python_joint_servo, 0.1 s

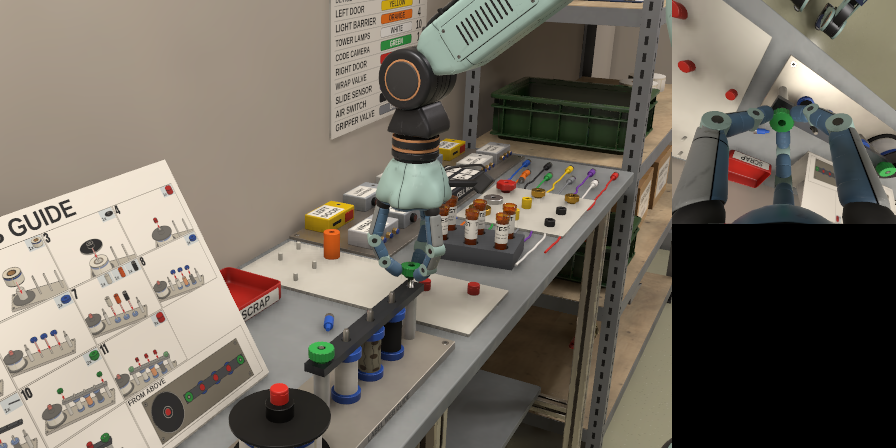R joints 3 1 117 1 52 -97, 367 -20 118, 0 1 -100, -6 100 1, 23, tips 0 -22 144, 15 8 146, -16 8 145. Torso joints 212. Base. Camera -57 858 543, 49 -80 -35, -85 -52 0
arm.servo_j([0.058, 0.021, 2.046, 0.020, 0.901, -1.701])
arm.gripper.move(0.023)
arm.move_thumb(0.000, -0.022, 0.144)
arm.move_index(0.015, 0.008, 0.146)
arm.move_middle(-0.016, 0.008, 0.145)
torso.move(0.212)
base.move(0.000, 0.000, 0.000)

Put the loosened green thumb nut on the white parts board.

arm.servo_j([0.098, 0.004, 2.013, 0.028, 0.951, -1.639])
arm.gripper.move(0.008)
arm.move_thumb(0.000, -0.014, 0.140)
arm.move_index(-0.005, -0.003, 0.133)
arm.move_middle(0.003, -0.001, 0.134)
